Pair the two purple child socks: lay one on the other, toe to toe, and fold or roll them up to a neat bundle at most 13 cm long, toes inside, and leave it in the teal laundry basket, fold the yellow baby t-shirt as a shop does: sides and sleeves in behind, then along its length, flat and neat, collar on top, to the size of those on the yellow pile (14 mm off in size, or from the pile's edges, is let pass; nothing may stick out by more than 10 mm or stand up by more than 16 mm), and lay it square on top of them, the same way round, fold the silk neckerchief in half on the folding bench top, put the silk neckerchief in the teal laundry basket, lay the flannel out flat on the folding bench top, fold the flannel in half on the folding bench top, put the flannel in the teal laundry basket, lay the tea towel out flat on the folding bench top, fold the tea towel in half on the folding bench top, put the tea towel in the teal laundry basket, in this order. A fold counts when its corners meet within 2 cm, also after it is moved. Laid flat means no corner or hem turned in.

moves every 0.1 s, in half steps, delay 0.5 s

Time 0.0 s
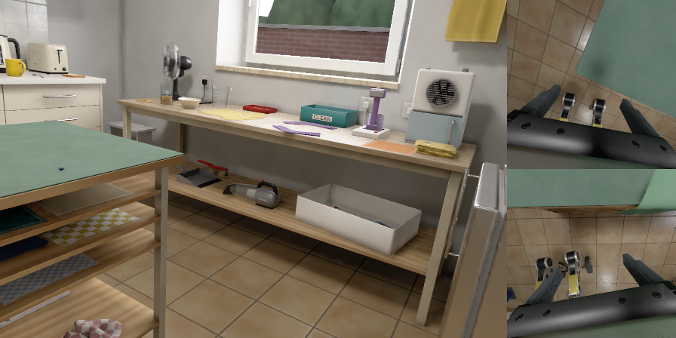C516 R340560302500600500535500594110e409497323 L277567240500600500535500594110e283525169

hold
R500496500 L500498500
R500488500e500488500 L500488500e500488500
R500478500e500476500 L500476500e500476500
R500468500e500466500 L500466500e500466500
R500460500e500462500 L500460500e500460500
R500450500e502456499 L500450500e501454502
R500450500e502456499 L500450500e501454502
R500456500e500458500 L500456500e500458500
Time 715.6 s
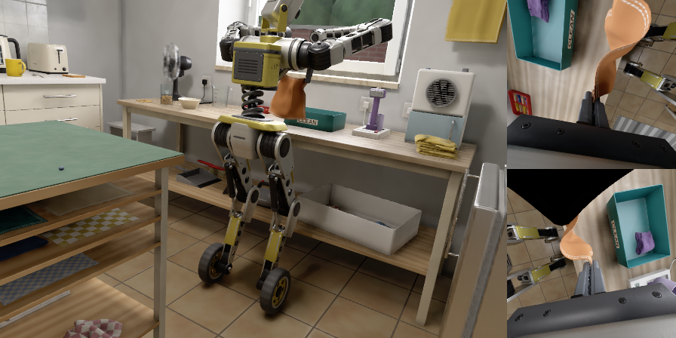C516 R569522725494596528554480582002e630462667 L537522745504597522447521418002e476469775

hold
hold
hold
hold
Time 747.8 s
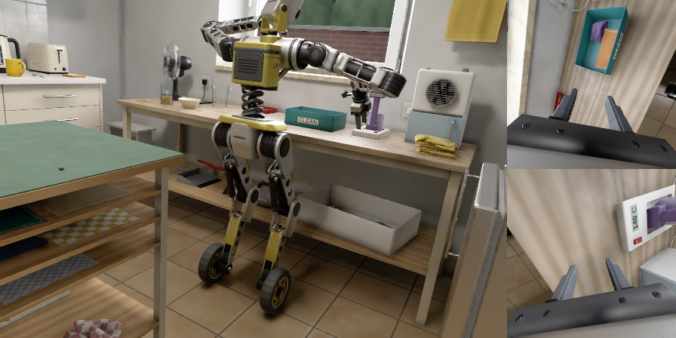C516 R634565695529590533554456572052e626517605 L533500769542581541459557429051e444472769

R516504455497510500500e486476459
R521508435496514501500e467488449
R523510425496516501500e448506442
R524512414497518500500
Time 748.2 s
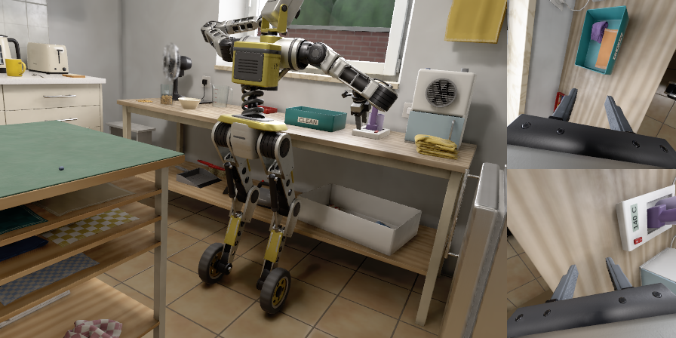C516 R634565695529590533554456572052e623524605 L533500769542581541459557429051e444472769

R523512407496522498500
R516514408497522497500
R508516414499522496500
R497518419500522494500e396530467
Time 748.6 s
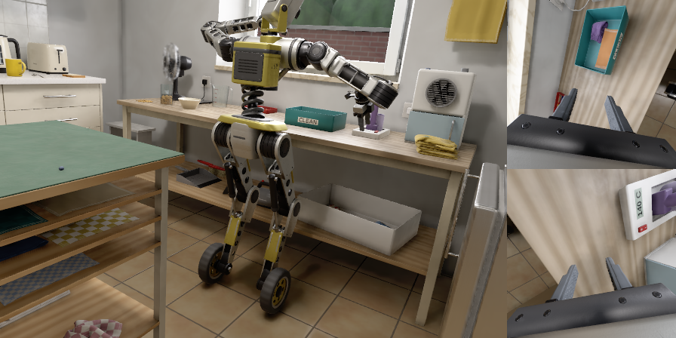C516 R638566684531591529560458568052e616522595 L533500769542581541459557429051e444472769

R488522421502524493500e375548483
R480526417504526492500e350554499
R474530414505526490500e331550517
R472532414507526489500e328540541
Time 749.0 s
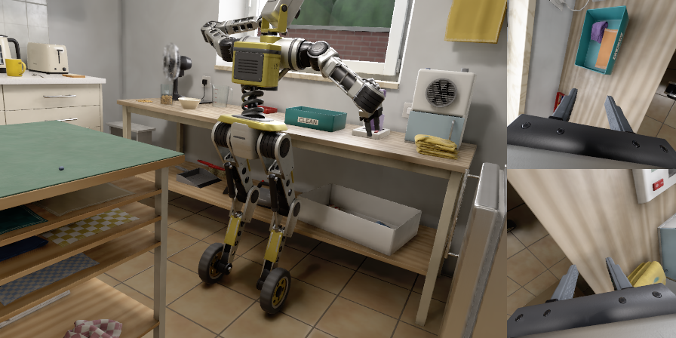C516 R642569665536591523569458559052e597526583 L533500769542581541459557429051e444472769

R471534417507526489500e341524551
R472532424506524492500e368510554
R476530434506522492500e393506559
R481522453505516493500e426504552
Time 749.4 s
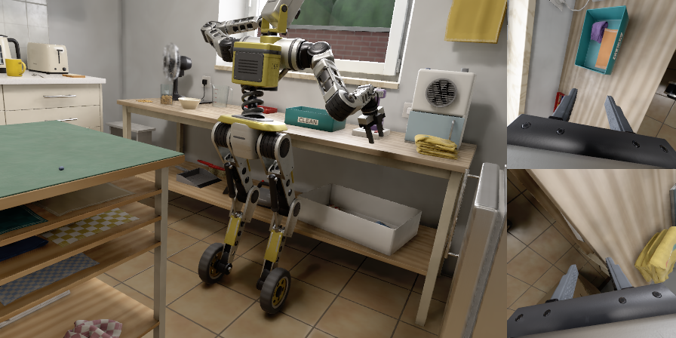C516 R639574647544588518576453545052e565537582 L533500769542581541459557429051e444472769

R488516471503510495500e456504535
R496508485503506497500e480502517
Re494502505
hold
